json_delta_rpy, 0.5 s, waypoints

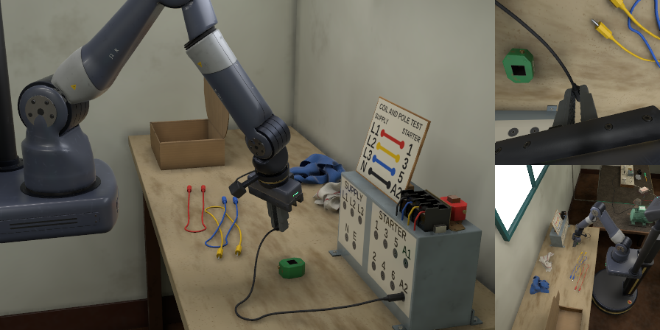R 504 -128 78, 21 26 -94, -52 84 11, 11. Base. Camera 93 -1364 643, 25 91 -32, 97 -26 1

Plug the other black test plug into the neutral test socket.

{"arm": {"position": {"x": 48.5, "y": -42.9, "z": -9.8}, "rotation": {"roll": -3.0, "pitch": -2.7, "yaw": -27.3}, "grip": 0.00}}
